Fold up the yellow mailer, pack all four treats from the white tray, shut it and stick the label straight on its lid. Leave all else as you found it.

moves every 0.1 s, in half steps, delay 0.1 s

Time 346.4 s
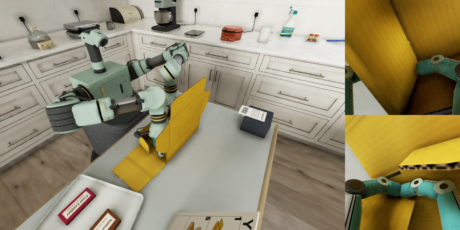C540 R489635349509595472513527595000t500491630i503501630m490503632e419577340 L500632405508600494445500416032t500529631i517484630m482493630e508575476

L502506494t500500499i499510499m512497498
L500506497t500502502i501510499m511495498
L497506498i501510498
L497506498t500502503i501510498m510494498
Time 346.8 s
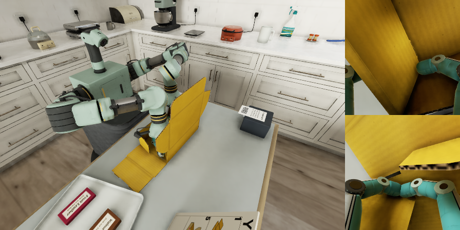C540 R489635349509595472513527595000t500491630i503501630m490503632e419577340 L500632405508600494445500416032t500531631i518485631m483494630e508575476

L498504499t500505504i509507500m499486501
L502502501t500508504i511506501m495484502
L502500504t500508504i512506502m492483503
L500496503t500507503i510504502m489497503
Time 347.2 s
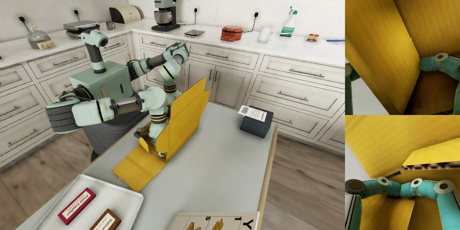C540 R489635349509595472513527595000t500491630i503501630m490503632e419577340 L500633405508599494445500416043t500537636i524487632m484483631e509575477

L500494503t500502501i508502501m492503502
Lt500502502i506503501m495506501
Lt500499500i504502500m497504500
Lt500499500i501501500
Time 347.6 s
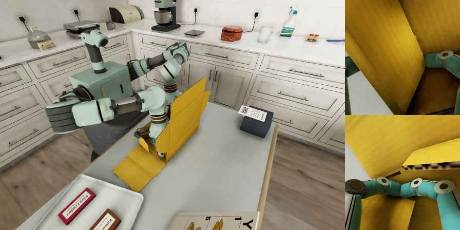C540 R489635349509595472513527595000t500491630i503501630m490503632e419577340 L500632406508599494445500417058t500543638i534489634m473482634e509575478

Lt500497498i500499500
L498500499500500500500t500496498i499499500
Lt500491498i493497499m503501499
Lt500489497i489499498m506503498
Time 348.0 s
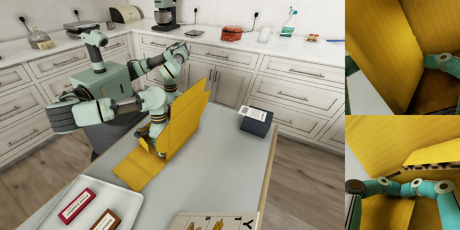C540 R489635349509595472513527595000t500491630i503501630m490503632e419577340 L500632406508599494444499417057t500541637i534488634m471484634e509575478

L503500500t500488496i487501497m508505497
L507502500502504501500t500497498i500497501m498499501
L511504498503508502500t500500498i504497501
L514504495503508502500
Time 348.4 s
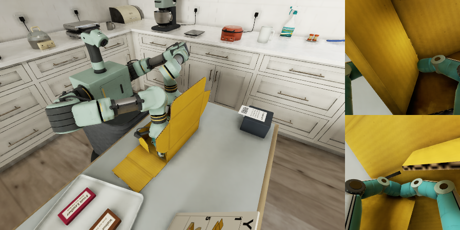C540 R489635349509595472513527595000t500491630i503501630m490503632e419577340 L500632406508600494444500417044t500533635i525486633m476486633e509575478

L510504493
Lt500499499
Lt500498499
R500498500500500500500
